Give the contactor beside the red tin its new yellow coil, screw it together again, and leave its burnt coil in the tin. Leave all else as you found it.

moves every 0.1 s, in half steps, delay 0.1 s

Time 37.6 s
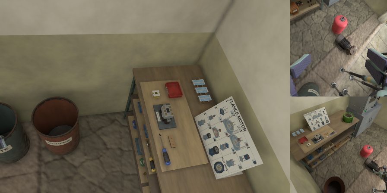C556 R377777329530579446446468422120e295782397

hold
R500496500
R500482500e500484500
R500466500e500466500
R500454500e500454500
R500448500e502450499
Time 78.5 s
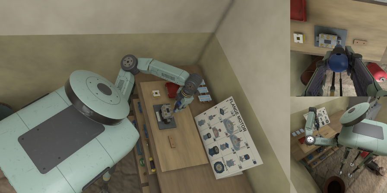C556 R599773414500600500525500403031e525744456

R499500494500618500500e499494498
R498500494500620500500e500500500
R496500495500618500500e498502501
R494500496500620500500e496496500
R494500496500618500500e496500502
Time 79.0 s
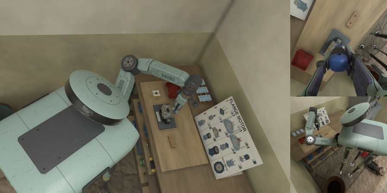C556 R598772413500600500424501435031e526744456

R493500499501618502500e499504503
R494500501501616502500e496500500
R494498501500620500500e494500501
R494498502500620500500e497506503
R495502504501618502500e496502502
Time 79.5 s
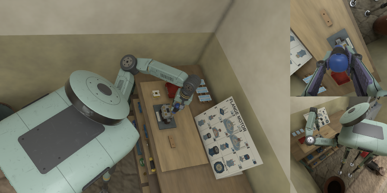C556 R597772412500600500408500540031e524744456

R495506504501612502500e488490498
R497508503500568500500e487490499
R500508500500518500500e491492499
R502508499500454500500e489482494
R503504497500406500500e486468487
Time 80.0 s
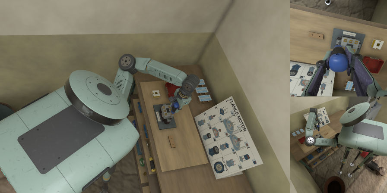C556 R596774413500600500458500591031e522743456

R506504498500386500500
R506504498500380500500e490470487
R506504499500380500500e503494497
R506504499500378500500e506498498
R507504501500380500500e506500498
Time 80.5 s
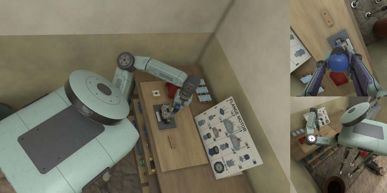C556 R597774412500600500401500514031e520736453

R506504504502380499500e507504501
R506504504500380500500e508508503
R504504505500380500500e502500499
R502504506500380500500e497496497
R501504508500378500500e498502501
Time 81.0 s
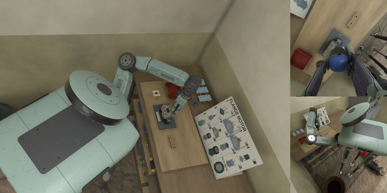C556 R599774413500600500443500418031e521736453

R501504508500380500500e499502503
R501504506500380500500e496496500
R498504505502378499500e494500501
R496504506500380500500e498510505
R496504506500378500500e498508505
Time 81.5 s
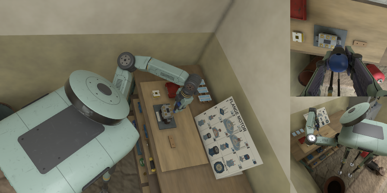C556 R599774415500600500548500413031e520736453

R495504504500380500500e491496499
R494504502500380500500e490494498
R494504501500378500500e490494498
R493504499500382500500e486484493
R495504498500386500500e490488496
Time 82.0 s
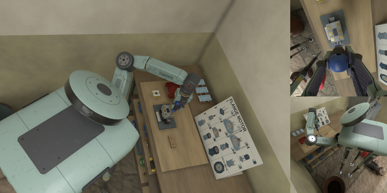C556 R597774415500600500600500505031e518735453

R497504499500426500500
hold
hold
hold
R500494500
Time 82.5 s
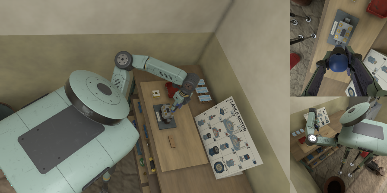C556 R596774415500600500583500556031e516733452

R497484499500506500500e504504500
R487486495500546500500e507524512
R475494491500590500500e510546524
R469500489501610502500e514556527
R469500489501614502500e506540519
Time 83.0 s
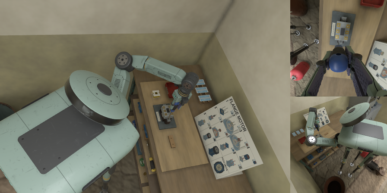C556 R593772414501600500597499525031e517738455

R473500494501614502500e491514508
R477500501500616500500e485510506
R486500513500612500500e488514507
R490500524500610500500e485510506
R493500529501608502500e488514507
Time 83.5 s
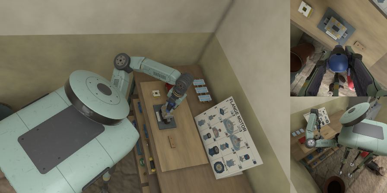C556 R587772413500600500576500435031e516745458

R494500531501610502500e485512506
R493500529500608500500e479502502
R491498530500610500500e474496500
R489498531500608500500e477500501
R490500533500608500500e477502501
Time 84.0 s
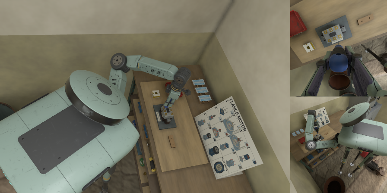C556 R585772422500600500473500404031e511747459

R490500533500610500500e477502501
R488500533501608502500e476498499
R488500533503608501500e473494498
R488500533500608500500e471494497
R493500529500608500500e476490495
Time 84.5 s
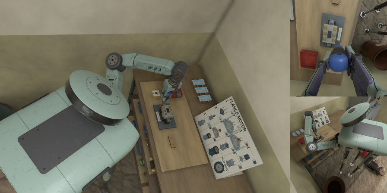C556 R582772431500600501404500472031e504747459

R506500524500610500500e495496498
R518500516501610502500e507488495
R527500512501612502500e513484495
R532500508502616499500e521482493
R534500509500616500500e532506504
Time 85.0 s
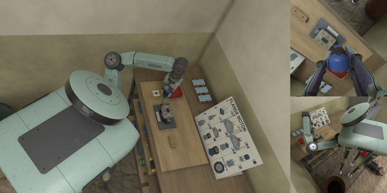C556 R584772437499600500426500568031e503744458

R532502508500598500500e539524510
R517502504500554500500
R504500500
hold
hold
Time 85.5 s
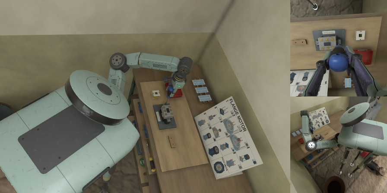C556 R590772439500600500484500599031e510746459

R500506500
R499512498500502500500
R500514500
R500512500499494498500
R501508497499460498500
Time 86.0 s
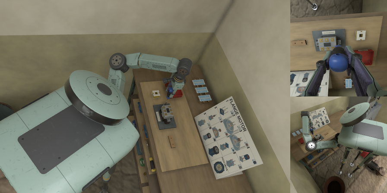C556 R590774438500600501485499599031e509748460

R503504497500426500500
R503504497500408500500
R503504497500412500500e481460482
R501504497500444500500
R502504499500480500500
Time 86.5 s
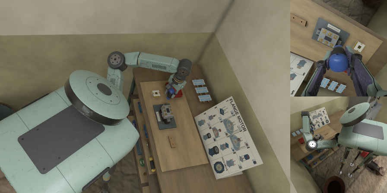C556 R590775437500600500431500572031e506741457

hold
hold
R502504499500452500500
R504504498499404498500e494482492
R506504499499386498500e501494497
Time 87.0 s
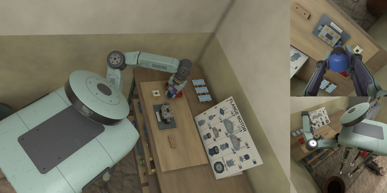C556 R591775437500600500417500556031e506738455

R506504499500386500500e506496498
R507504501500382500500e507504501
R505504502500382500500e503502501
R504504505499384498500e502498499
R504504505499382498500e503506503
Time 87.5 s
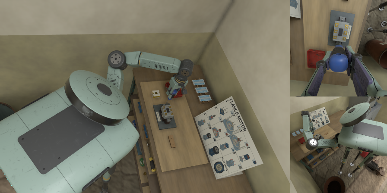C556 R592775437500600500411500454031e507736455

R505504507500382500500e504508505
R503504507500384500500e500500500
R501504506500382500500e496502502
R499504507500386500500e493496499
R499504507500384500500e496500500
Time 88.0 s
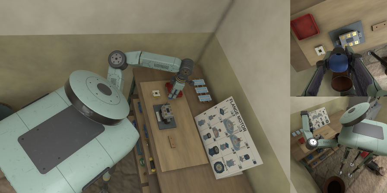C556 R593775439500600500499500400031e507737455

R496504506500384500500e497508503
R495504504500382500500e494500501
R495504504500382500500e492502501
R494504502500384500500e494506502
R494504502500384500500e491500499
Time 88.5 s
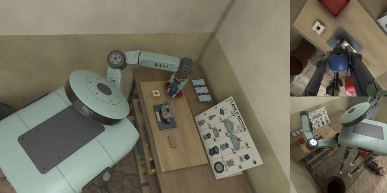C556 R592774440500600500587500451031e506736455

R494504501500384500500e492500501
R493504499500384500500e492502501
R495504498500382500500e494500501
R497504497500392500500
R499504498500432500500
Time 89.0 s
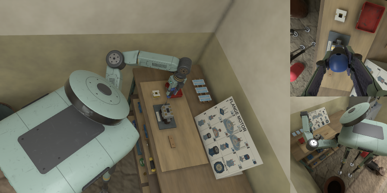C556 R591774440500600500584500554031e504736455

R499504498500474500500
R500504500
hold
hold
R500496500
R501490502500508500500
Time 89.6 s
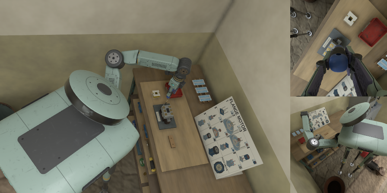C556 R590774440500600501564500576031e503733453

R502490504500548500500e513526514
R503496503500594500500
R506500504500614500500
R507500501500620500500
R506500499501616502500e520526511
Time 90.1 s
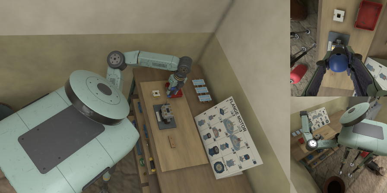C556 R591773440501600500596499528031e507741457

R506500499501618502500e516516506
R506498498500618500500e506500499
R507500495500618500500e500490496
R504500494500618500500e506500499
R504500494500618500500e502500499
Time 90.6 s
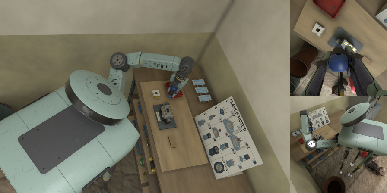C556 R593773440500600500568500427031e510744458

R502500495500618500500e503502501
R499498494500618500500e500500500
R499500494500620500500e500500500
R498500494500620500500e501504502
R496498495500616500500e498500501
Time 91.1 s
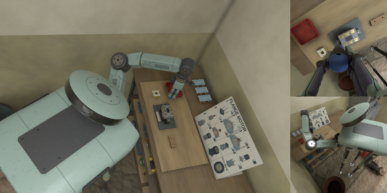C556 R593773438500600500474500403031e511744458

R496500495500618500500e496498500
R494500496500620500500e496498500
R495500498500618500500e496500500
R493500499500620500500e496500500
R494500501501622502500e494500501
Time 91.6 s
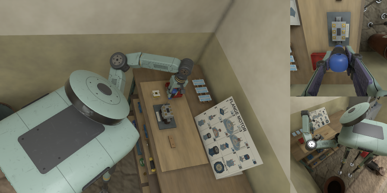C556 R592773437501600500401501490031e510744458

R494500502501620502500e493494499
R495504504500608500500e494504502
R497508503500568500500
R498512501500518500500
R501508497500454500500
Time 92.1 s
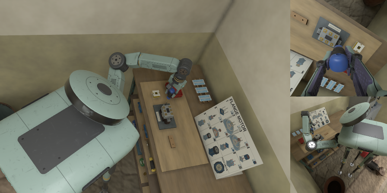C556 R590774438500600500436500577031e509746459

R505504496500406500500
R507504497500384500500e489464483
R508504499500380500500
R507504501500378500500e495476487
R505504502499380498500e498490494
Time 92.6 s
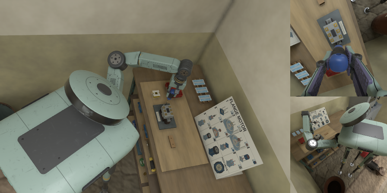C556 R592774437500600500400500509031e507738455

R506504504500380500500e502498499
R506504504500376500500e506506504
R504504505500380500500e503506503
R503504507500378500500e497500499
R501504508500378500500e496502502
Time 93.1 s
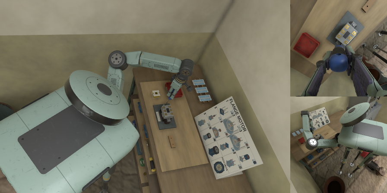C556 R593774438500600500448500415031e507737455

R501504506500380500500e496502502
R498504505500378500500e494500501
R496504506500380500500e494500501
R496504506500380500500e493498499
R495504504500380500500e494502501
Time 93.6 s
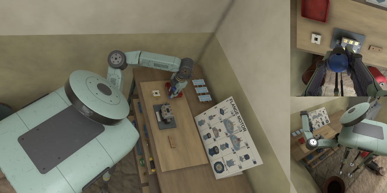C556 R593774440500600500554500416031e507736455

R494504502500380500500e495508504
R494504502500378500500e491498499
R494504501500378500500e491500499
R493504499500378500500e491498499
R495504498500380500500e488484492
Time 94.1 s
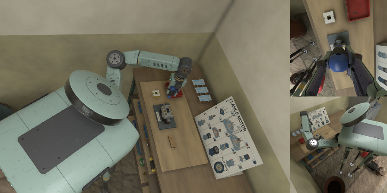C556 R591774440500600500599500511031e505736454

R497504497500386500500e491490495
R498504496500430500500
R500504500500472500500
hold
hold
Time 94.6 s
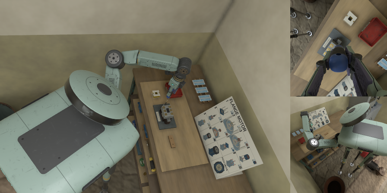C556 R590774440500600500565500576031e503734453

R500496500
R500490500500508500500
R503490501500550500500e513524514
R505496502500592500500e524546525
R506500504501612502500
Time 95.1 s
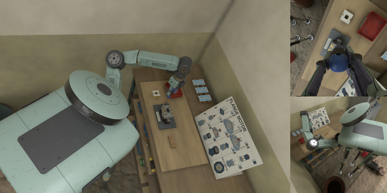C556 R591773440500600500582500557031e504736454

R505500502501616502500
R506500499500620500500e517522510
R506500499500620500500e508508503
R506498498500618500500e506502499
R505500496500620500500e503494497
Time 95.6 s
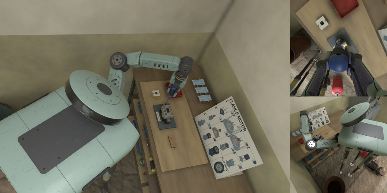C556 R592773440500600500588500453031e510744458

R505500496500618500500e504498498
R504500494500618500500e502498499
R502500495500618500500e504500500
R501500493500620500500e503502501
R499500494500620500500e500500500
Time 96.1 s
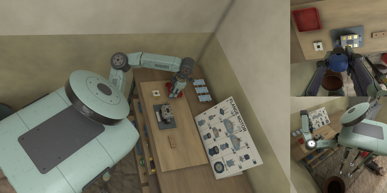C556 R593773439500600500497500400031e511744458

R498500494500618500500e501506502
R496498495500618500500e496498500
R496498495500618500500e493494499
R494500496500620500500e496502502
R492500497500618500500e494502501
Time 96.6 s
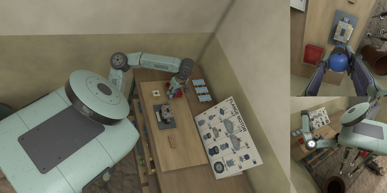C556 R592773437500600500409501459031e510744458

R494500501500618500500e493498499
R494500501500620500500e496500500
R494502502501618502500e493496499
R494504502501612502500e497508503
R496506502500570500500e498510505
